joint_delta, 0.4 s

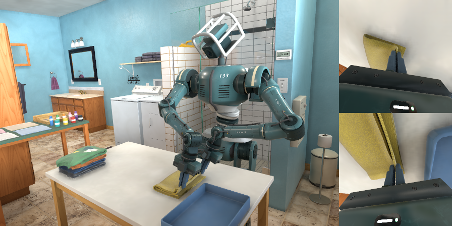R joints 71 -10 -99 50 66 -82 67, 506 49 880, 13 -21 -97, 2 98 -21, 4. L joints 53 40 -93 120 40 -62 85, 344 48 878, 22 -34 -91, 8 94 -33, 3. Torso joints 494. Base. Camera 1231 593 1382, -76 -62 -20, -62 78 -5

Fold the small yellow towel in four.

R488483500467499513488499 L489513491501469517499497 B500500500
